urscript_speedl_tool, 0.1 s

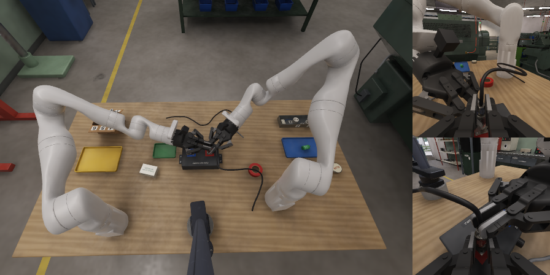R 27 741 408, -65 46 -61, -69 0 73, 17. L -2 709 401, 97 13 -22, -22 0 -98, 11. Camera 1632, 0 85 53, 100 0 0

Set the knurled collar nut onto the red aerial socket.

speedl(in_tool([-0.004, 0.001, 0.002, 0.00, 0.00, 0.00]), a=5) # right
rq_move(255) # right
speedl(in_tool([-0.018, 0.001, 0.003, 0.00, 0.00, 0.00]), a=5) # left
rq_move(254) # left
